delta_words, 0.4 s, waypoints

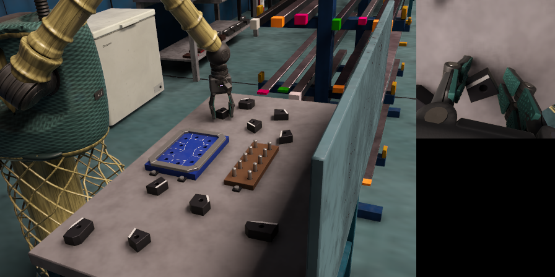R 4 658 1463, 0 100 0, -100 0 -8, 54. Base. Camera 687, -4 47 88, 100 8 0

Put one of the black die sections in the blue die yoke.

R up 6 near 2 ccw 1 close 11 B500500500
